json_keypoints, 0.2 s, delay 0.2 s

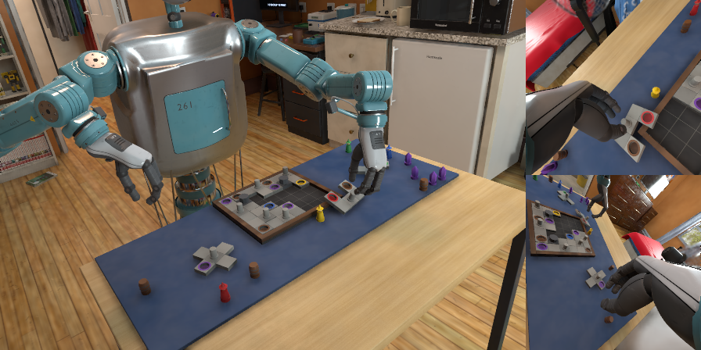R 511 -310 948, -1 0 -100, 79 61 0, 21, tips 15 29 124, 24 64 125, 6 65 125. L 663 131 852, -39 -9 -92, -90 26 36, 24, tips 15 -27 125, 24 -66 125, 7 -66 126. Base. Camera 1234 -482 1341, -74 47 -48, 58 81 -11
{"right": {"points": [511.9, -310.8, 1067.8, 495.2, -323.0, 947.9, 527.4, -297.9, 947.8], "thumb": [15.0, 28.9, 124.4], "index": [23.8, 64.4, 125.3], "middle": [6.0, 64.9, 124.9]}, "left": {"points": [709.6, 142.4, 962.0, 643.1, 137.2, 859.8, 682.6, 125.7, 844.2], "thumb": [15.2, -27.3, 124.5], "index": [24.0, -66.5, 125.4], "middle": [6.7, -65.9, 125.6]}, "base": [0.0, 0.0, 0.000]}

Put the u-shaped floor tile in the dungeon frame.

{"right": {"points": [511.8, -310.5, 1067.9, 495.0, -322.8, 948.0, 527.4, -297.6, 947.9], "thumb": [15.1, 28.6, 124.5], "middle": [6.0, 64.9, 124.8]}, "left": {"points": [705.7, 141.3, 951.5, 639.2, 136.1, 849.4, 678.6, 124.6, 833.8], "thumb": [15.2, -27.0, 124.8], "index": [23.9, -65.8, 124.9], "middle": [6.7, -66.1, 125.7]}}
